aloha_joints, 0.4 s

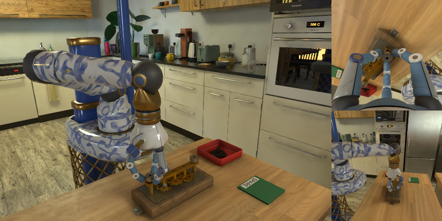R joints 70 67 90 101 -67 86 -151, 494 -145 938, -1 0 -100, -100 -2 1, 27, tips 0 -21 147, 19 11 147, -19 11 146. Torso joints 509. Base. Camera 932 -462 1288, -72 62 -31, 65 76 -2
[1.225, 1.165, 1.568, 1.769, -1.171, 1.496, -2.637, 0.19, 0.000, -0.021, 0.147, 0.019, 0.011, 0.147, -0.019, 0.011, 0.146, 0.509, 0.000, 0.000, 0.000]

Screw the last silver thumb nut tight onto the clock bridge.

[1.224, 1.163, 1.564, 1.769, -1.168, 1.493, -2.618, 0.05, 0.000, -0.018, 0.147, 0.017, 0.010, 0.147, -0.013, 0.008, 0.146, 0.509, 0.000, 0.000, 0.000]
